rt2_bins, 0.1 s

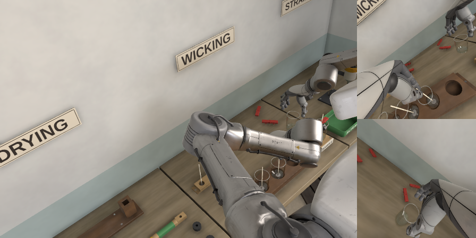R 578 -486 109, 0 0 -100, 100 1 0, 77, tips 11 4 134, 25 98 136, 6 96 135, -11 97 131. L 444 -222 133, 3 -2 -100, -100 0 -3, 0, tips 17 -40 134, 18 -57 136, 7 -47 78, -11 -43 69. Base. Camera -53 475 1040, 66 -40 -64, -61 -78 -14

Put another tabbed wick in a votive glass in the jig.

0 128 128 119 128 128 128 107 129 130 128 128 125 128 128 125 128 128 125 128 128 128 128 128 128 128 255 128 128 128 128 128 128 128 128 128 128 128 128 128 128 128
